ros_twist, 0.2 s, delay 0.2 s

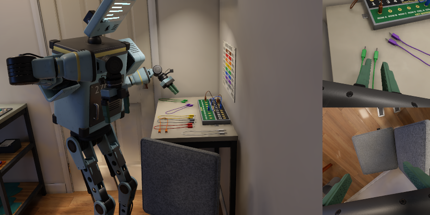R 377 -264 247, 0 0 -100, 1 100 0, 110. L 138 648 77, 69 7 -72, 2 -100 -8, 22. Base. Camera 1125 -1091 637, -51 80 -32, 85 52 -6

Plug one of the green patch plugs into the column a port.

right_twist: {linear: {x: 0.000, y: 0.000, z: 0.000}, angular: {x: 0.00, y: 0.00, z: 0.00}}
right_gripper: {position: 0.110}
left_twist: {linear: {x: 0.002, y: 0.002, z: -0.008}, angular: {x: -0.02, y: -0.01, z: 0.02}}
left_gripper: {position: 0.022}
cmd_vel: {linear: {x: 0.000, y: 0.000}, angular: {z: 0.00}}
